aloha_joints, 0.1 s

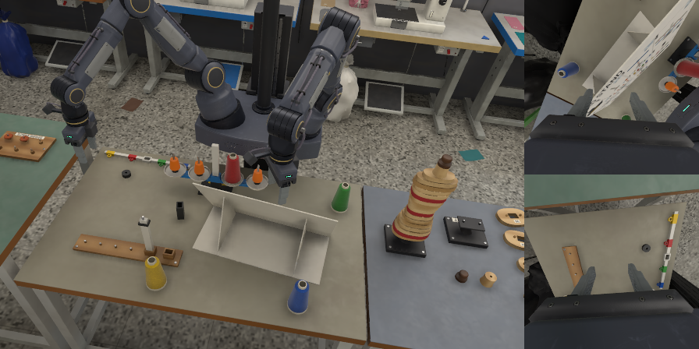R joints 35 21 -2 91 -19 57 -117, 395 -497 236, 0 0 -100, -100 0 0, 60. L joints -29 36 -16 83 -11 68 -43, 505 104 308, -1 0 -100, -89 -46 0, 68. Torso joints 569. Base. Camera 1260 121 1099, -71 -6 -70, -14 99 6
[-0.514, 0.627, -0.287, 1.453, -0.185, 1.187, -0.744, 0.62, 0.608, 0.375, -0.029, 1.586, -0.323, 0.993, -2.049, 0.54, 0.569, 0.000, 0.000, 0.000]

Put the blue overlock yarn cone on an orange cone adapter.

[-0.426, 0.707, -0.303, 1.272, -0.161, 1.258, -0.765, 0.62, 0.608, 0.375, -0.029, 1.586, -0.323, 0.993, -2.049, 0.54, 0.569, 0.000, 0.000, 0.000]
